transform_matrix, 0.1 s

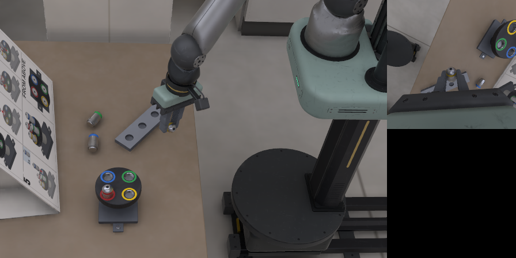R 495 299 109, 13 8 -99, 82 55 15, 23. Camera 614 1301 1273, -11 -64 -76, -99 7 9
matrix: -0.555 0.822 0.126 0.495 0.832 0.550 0.076 0.299 -0.007 0.147 -0.989 0.109; gripper: 0.023

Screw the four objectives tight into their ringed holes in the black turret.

matrix: -0.808 0.540 0.236 0.502 0.579 0.802 0.146 0.320 -0.110 0.254 -0.961 0.120; gripper: 0.014
